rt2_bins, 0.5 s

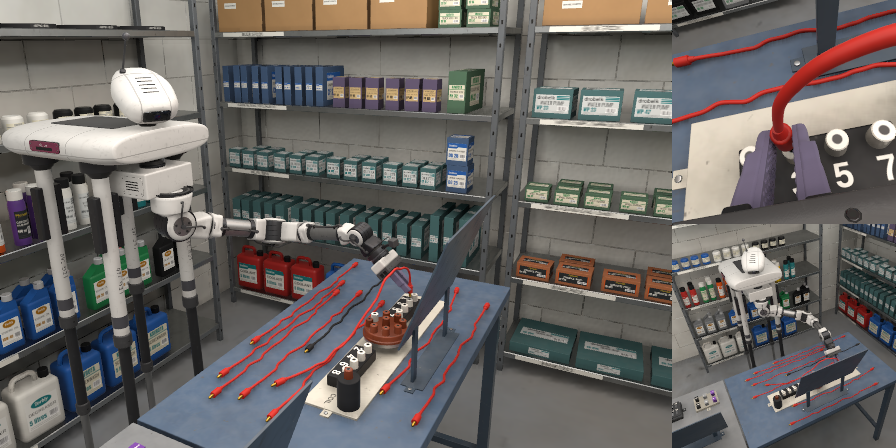R 920 275 101, 74 1 -67, 0 -100 0, 15. Base. Camera 1472 -1234 835, -45 84 -31, 88 47 -1

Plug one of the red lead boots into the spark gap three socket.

0 127 128 120 128 128 128 254 128 128 128
